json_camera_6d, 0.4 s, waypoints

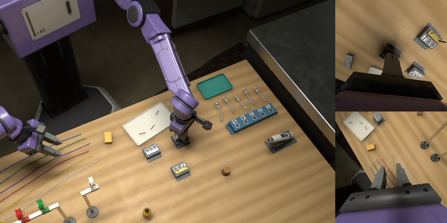R -360 118 1143, 53 42 74, 4 86 -51, 30. L 54 87 1291, 0 55 83, -60 67 -44, 2. Camera 1199, 5 -52 -86
{"right": {"position": [-0.360, 0.118, 1.143], "rotation": [0.847, -0.301, -0.439, 0.039, 0.858, -0.512], "gripper": 0.030}, "left": {"position": [0.054, 0.087, 1.291], "rotation": [0.801, 0.497, -0.334, -0.599, 0.668, -0.442], "gripper": 0.002}}

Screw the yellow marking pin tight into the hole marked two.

{"right": {"position": [-0.360, 0.118, 1.143], "rotation": [0.844, -0.306, -0.440, 0.040, 0.854, -0.518], "gripper": 0.030}, "left": {"position": [0.054, 0.086, 1.292], "rotation": [0.101, 0.818, -0.566, -0.994, 0.060, -0.091], "gripper": 0.000}}
